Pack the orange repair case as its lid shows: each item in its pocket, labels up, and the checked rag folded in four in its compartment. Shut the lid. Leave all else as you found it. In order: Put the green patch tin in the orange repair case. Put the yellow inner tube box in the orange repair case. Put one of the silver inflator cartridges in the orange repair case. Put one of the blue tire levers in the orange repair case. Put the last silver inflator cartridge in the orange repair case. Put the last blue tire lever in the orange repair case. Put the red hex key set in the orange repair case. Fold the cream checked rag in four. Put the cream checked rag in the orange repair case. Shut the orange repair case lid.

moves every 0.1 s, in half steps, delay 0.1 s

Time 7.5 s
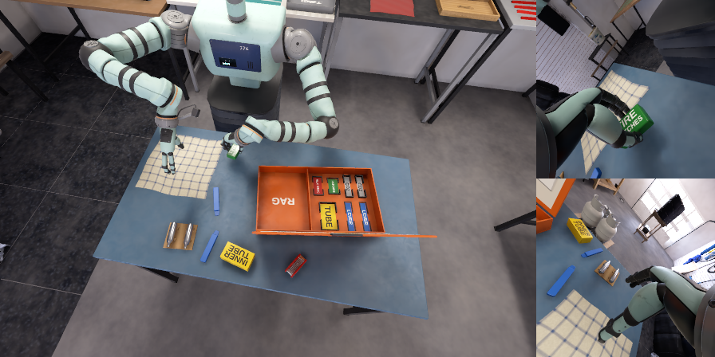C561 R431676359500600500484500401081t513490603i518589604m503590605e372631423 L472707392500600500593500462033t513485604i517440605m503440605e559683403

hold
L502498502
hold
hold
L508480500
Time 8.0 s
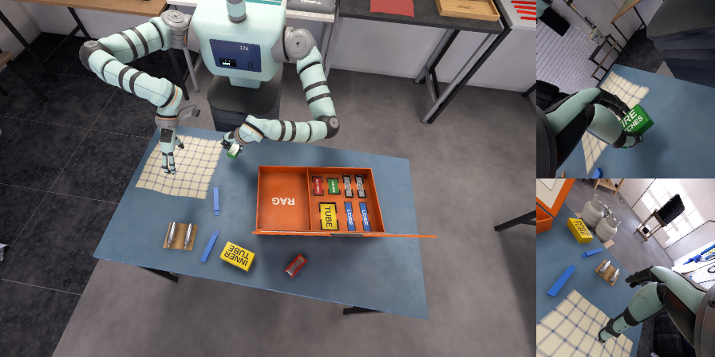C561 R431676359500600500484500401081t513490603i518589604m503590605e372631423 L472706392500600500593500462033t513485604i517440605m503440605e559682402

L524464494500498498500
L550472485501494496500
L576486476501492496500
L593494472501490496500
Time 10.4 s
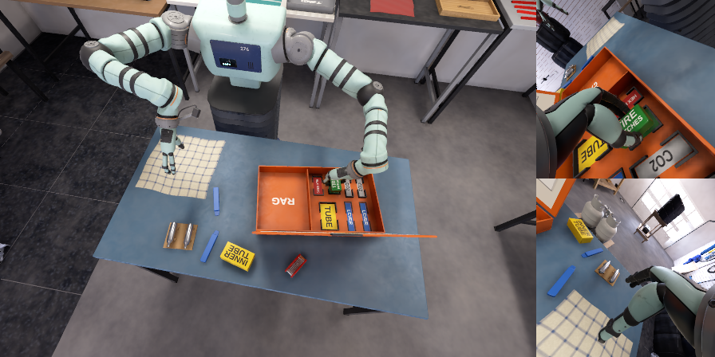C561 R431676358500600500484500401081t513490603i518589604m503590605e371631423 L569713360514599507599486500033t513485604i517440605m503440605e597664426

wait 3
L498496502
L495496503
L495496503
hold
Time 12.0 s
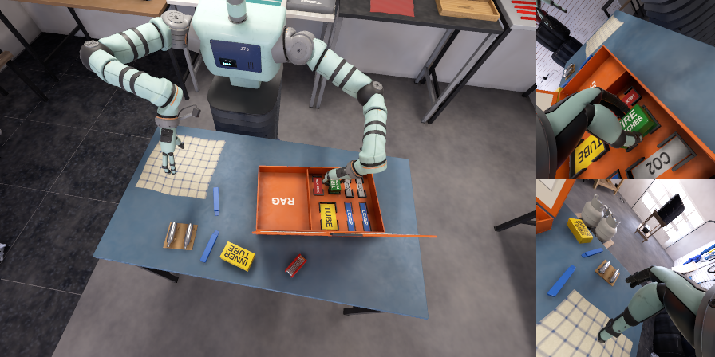C561 R431676359500600500484500401081t513490603i518589604m503590605e371631423 L569715360514599507599486501033t513485604i517440605m503440605e597665426

L498498502490502500500
L496500507484502501500
L495500507488502500500
L493498505496500501500
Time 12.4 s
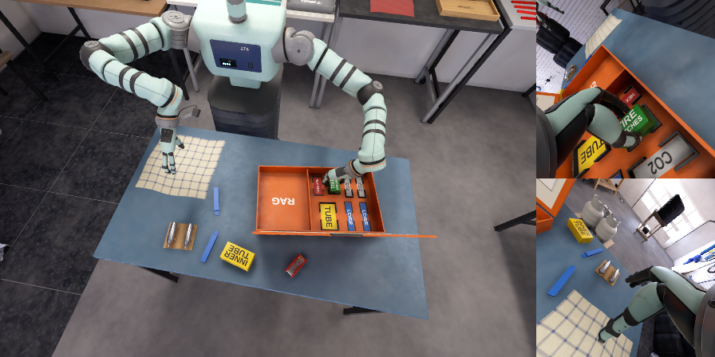C561 R431676359500600500484500401081t513490603i518589604m503590605e371631423 L568715360514599500599486501033t513485604i518440605m503440605e598666429

L498500502500500512500
L502502502500500522500
L504506503500500518500
L502508502500500512500
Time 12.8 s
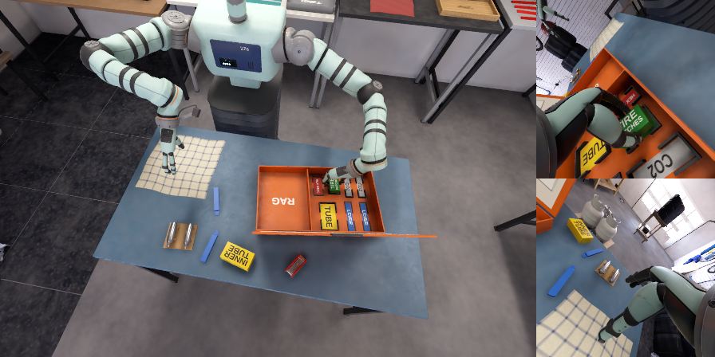C561 R431676359500600500484500401081t513490603i518589604m503590605e371631423 L568716360506600498600494501033t512486605i517441605m503440605e599668430

hold
L499498504
hold
hold
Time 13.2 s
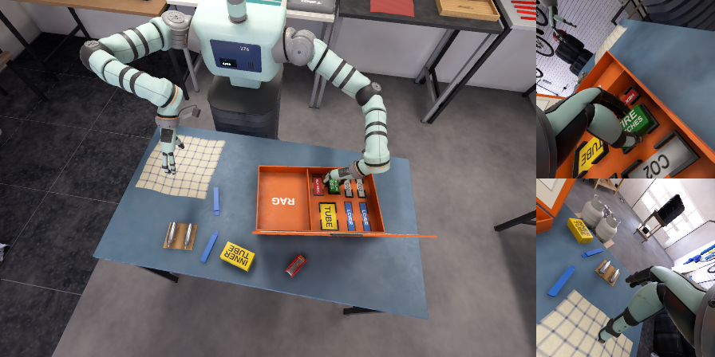C561 R431676359500600500484500401081t513490603i518589604m503590605e371631423 L569718360500600498600500501033t512486605i517441605m503440605e598670431

Lt501484497i500509498m500504499
Lt500495500i500503500m500502500
Lt500501500i500499500m500499500
Lt500501500i500499500m500499500
Lt500501500i500498500m500498500
Lt500502500i500498500m500497500
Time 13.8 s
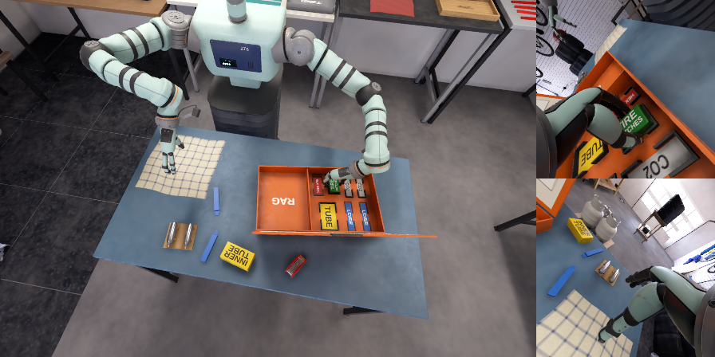C561 R431676359500600500484500401081t513490603i518589604m503590605e371631423 L569718360500600498600500501037t512488605i518439605m503438605e598670431

Lt500505500i500493500m500493500
Li500492500m500493500
Lt501502500i500494500
hold
L500494502
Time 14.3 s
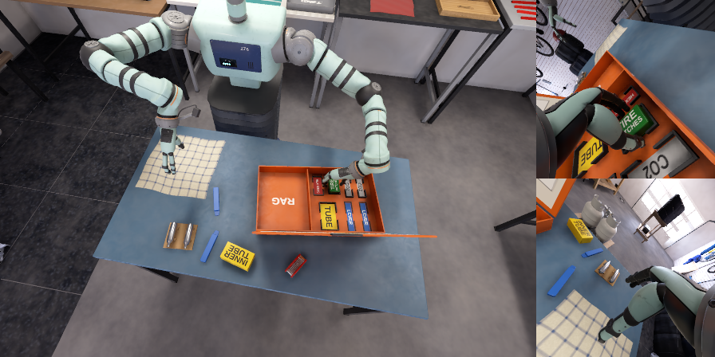C561 R431676359500600500484500401081t513490603i518589604m503590605e371631423 L569718360500600498600500501048t512492605i518431605m503431605e598670431

L502484502t500499500
L502472502
L500462502
L491452502
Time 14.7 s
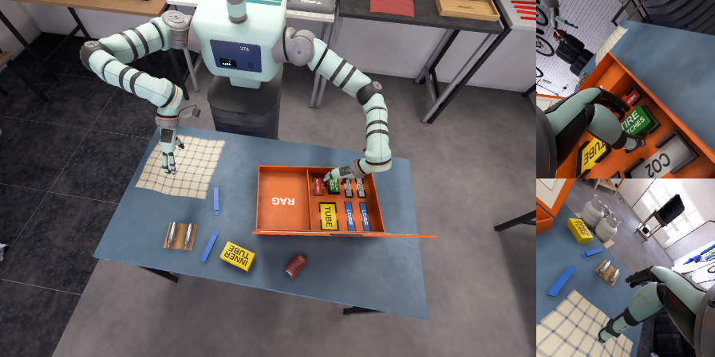C561 R431676359500600500484500401081t513490603i518589604m503590605e371631423 L569715360500600498600500501048t513491605i518431605m503431605e599668431

L473442503502500502500
L453440501501498504500
L435454501501496506500
L422470501501496506500
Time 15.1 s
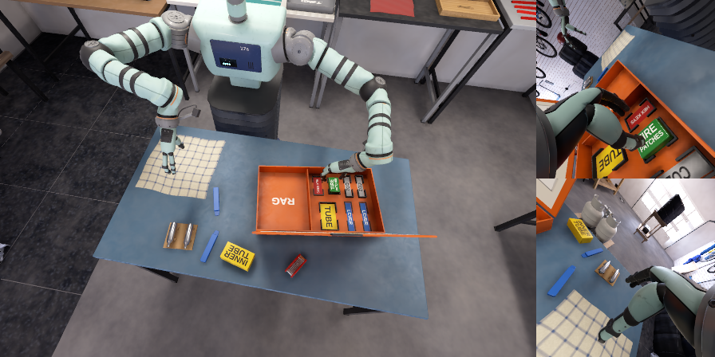C561 R431676359500600500484500401081t513490603i518589604m503590605e371631423 L564704360499600498600501502048t513491605i518431605m503431605e600663430

L418478502501496506500
L418480502500496508500
L418482502498496508500
L416482502498496508500
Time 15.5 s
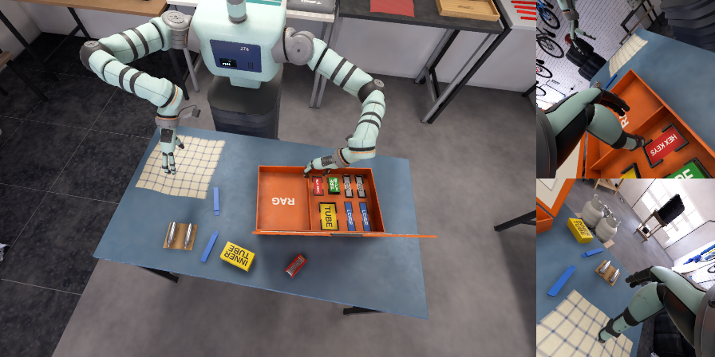C561 R431676359500600500484500401081t513490603i518589604m503590605e372631423 L546699360495600499600505505048t513491605i518431605m503431605e598664426

L416480502501496506500
L418480502501496506500
L420480503500496508500
L424482501498498508500
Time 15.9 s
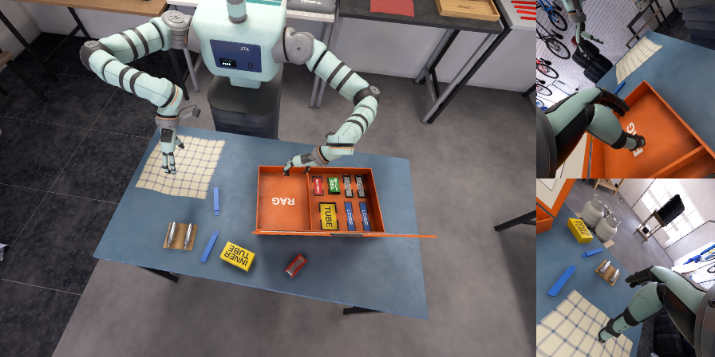C561 R431676359500600500484500401081t513490603i518589604m503590605e372631423 L528696360491600499599509508048t513491605i518431605m503431605e593666420

L436486502499498506500
L455488503
L477492504500498502500
hold
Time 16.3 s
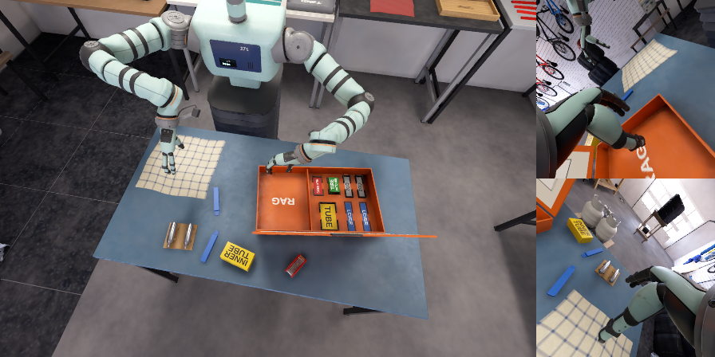C561 R431676359500600500484500401081t513490603i518589604m503590605e372631423 L514693360487599499599513509048t513491605i518431605m503431605e588668415

hold
hold
hold
hold
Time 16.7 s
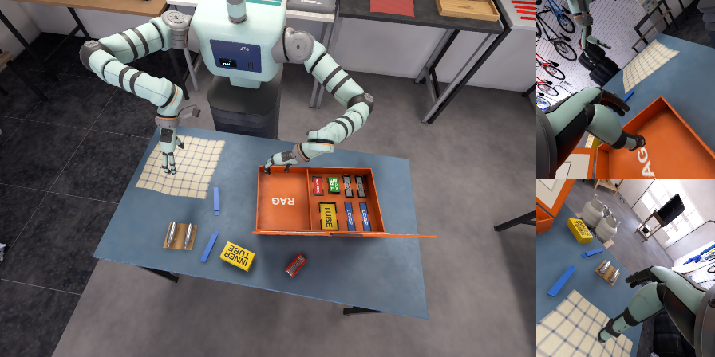C561 R431676359500600500484500401081t513490603i518589604m503590605e371631423 L513693360486599499599514510048t513491605i518431605m503431605e588668415

R498496502
Re500504498 L500494502e495510495
R499494504e499508496 Le498514491
Re499512494 Le500514490
Re499514494 Le502512488
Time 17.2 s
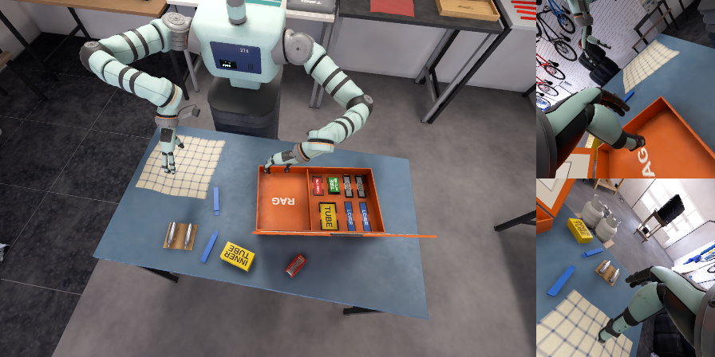C561 R431676359500600500484500401081t513490603i518589604m503590605e371632422 L513693360486599499599514510048t513491605i518431605m503431605e587670414

R500494502e498516491 L498494502e505512487
Re498520491 Le505516485
Re498520489 Le505518483
Re498522489 L499492504e505520483
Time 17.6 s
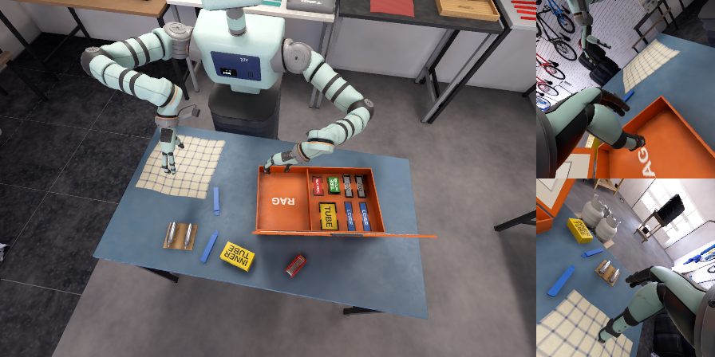C561 R431676359500600500484500401081t513490603i518589604m503590605e370635421 L513693360486599499599514510048t513491605i518431605m503431605e589673412

Re498524487 Le503522482
Re498522489 Le503520482
R499494504e500524488 Le503520482
Re500526488 Le502522482
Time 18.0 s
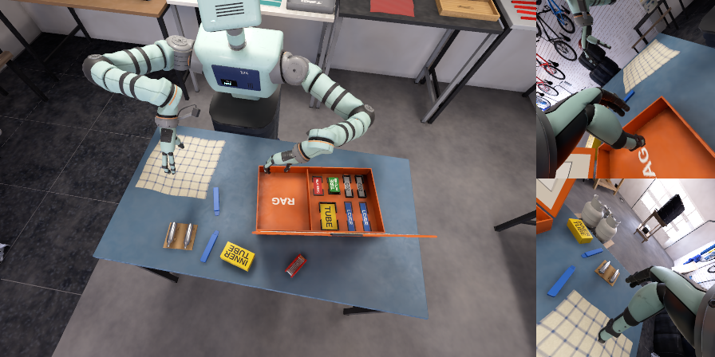C561 R431676359500600500484500401081t513490603i518589604m503590605e370640419 L513692360486599499599514510048t513491605i518431605m503431605e590677409

Re500526488 L500496502e502522482
Re501526486 L500498502e502522482
Re501528486 Le500524482
R500498502e503526486 Le500522482
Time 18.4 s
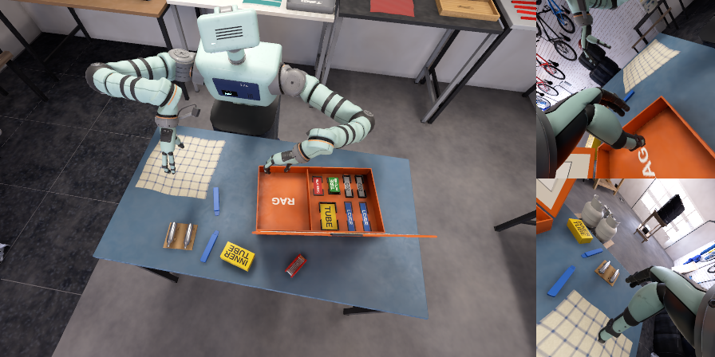C561 R431676359500600500484500401081t513490603i518589604m503590605e369645417 L513693360486599499599514510048t513491605i518431605m503431605e591681406

Re503526486 Le498522481
Re502524488 L500498502e497522483
R498496502e502516492 L500498502e496516487
Re502514492 Le496514489
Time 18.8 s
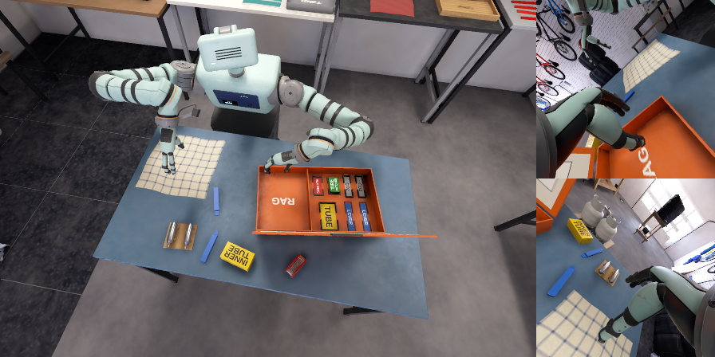C561 R431676358500600500484500401081t513490603i518589604m503590605e370650414 L513693360486599499599514510048t513491605i518431605m503431605e592685402

R499500504
hold
hold
hold
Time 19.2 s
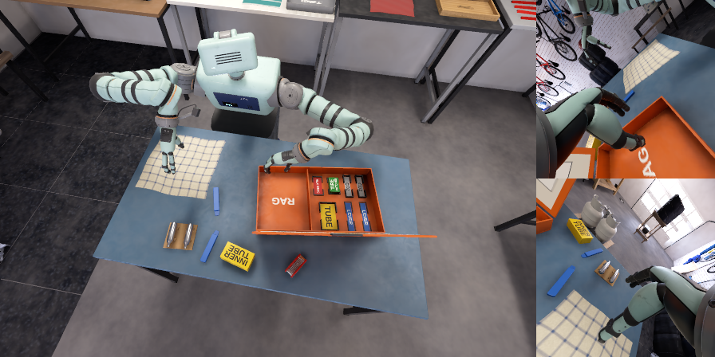C561 R431676359500600500484500401081t513490603i518589604m503590605e370651414 L513692360486599499599514510048t513491605i518431605m503431605e592686402

hold
hold
R498498502 L482504488498492498500t500502500i500497500m500497500
L461510470495482495500t500508500i500492500m500492500
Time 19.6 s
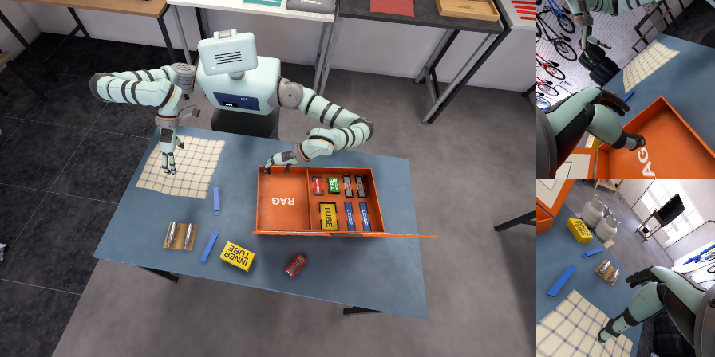C561 R431676359500600500484500401081t513490603i518589604m503590605e370651414 L513693359487599499598514511048t513491605i518431605m503431605e592686402

L440514453494474491500t500513500i500486500m500487500
L424518440490466488500t500513500i500490501m500487500
L412520430488460487500i500492500
L405522422487456485500
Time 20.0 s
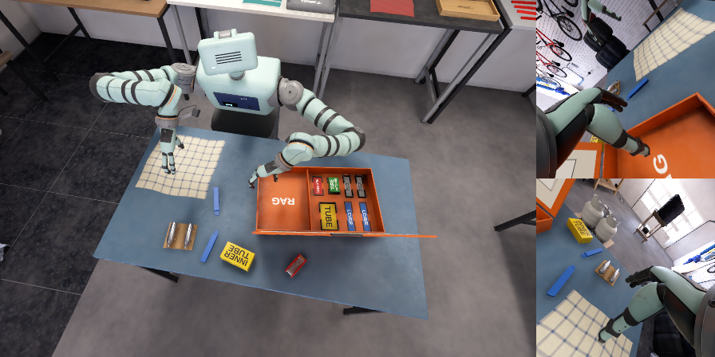C561 R431676358500600500484500401081t513490603i518589604m503590605e370651414 L500697347495600492595507531075t513504605i518417606m503417606e582687391

L404522418485454485500
L411520413485454485500e388502439
L432516401485452485500e386500449
L455512389483450482500
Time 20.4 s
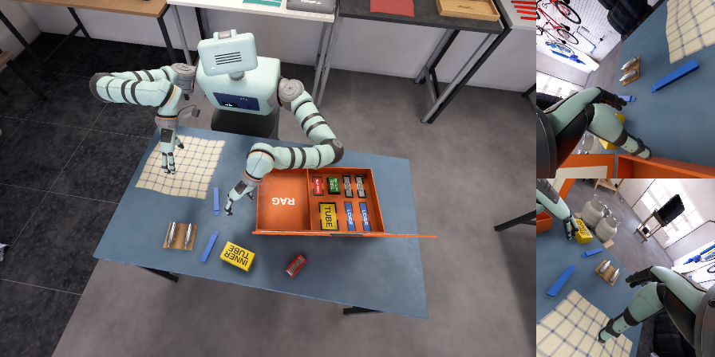C561 R431676359500600500484500401081t513490603i518589604m503590605e370652414 L481702328512598486579499561079t513506605i518415606m503415606e560685377

R502496502 L480504382483452482500
L501500380485454485500
L512498388484460487500
L512502407486466487500
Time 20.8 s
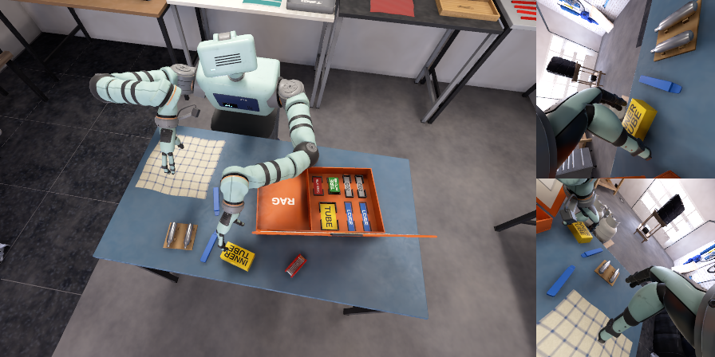C561 R431676359500600500484500401081t513490603i518589604m503590605e370652414 L478704301529594485553497585079t513506605i518415606m503415606e538682370

L509512445490476490500
L506518481491486494500
L506512499
hold
